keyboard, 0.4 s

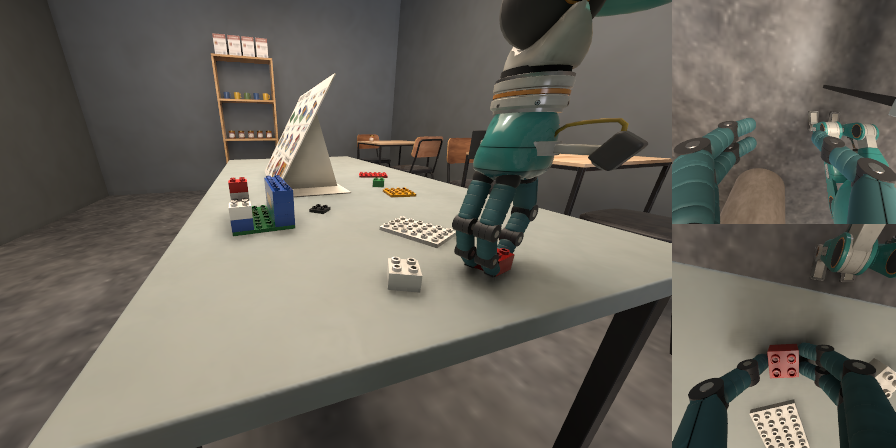R 180 131 260, 0 100 -1, -85 0 -52, 30, tips 0 -24 145, 12 23 147, -12 23 147. L -457 -45 -34, 0 100 0, 91 0 42, 60, tips 0 39 145, 12 -38 147, -12 -38 147. Base. Camera 150, 0 35 94, 100 0 0

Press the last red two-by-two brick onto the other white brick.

R> a6 r26 w1 x19 thumb 0 18 -6 index 0 -15 -4 middle 0 -15 -5
